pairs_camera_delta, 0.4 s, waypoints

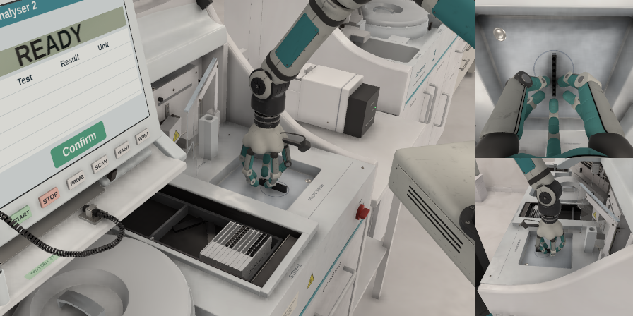R 62 47 1398, -3 85 52, -99 4 -12, 34, tips 0 -25 147, 24 -8 146, 15 20 147, -15 20 147, -24 -7 147. Camera 792, 4 -85 -52

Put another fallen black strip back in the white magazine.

position x=+0 y=+2 z=+1 rotation rx=+0.0 ry=+0.0 rz=+0.0 grip=-8 thumb thumb_x=+0 thumb_y=+6 thumb_z=+0 index index_x=-4 index_y=+1 index_z=+0 middle middle_x=-3 middle_y=-4 middle_z=+0 ring ring_x=+3 ring_y=-4 ring_z=+0 little little_x=+5 little_y=+1 little_z=+0
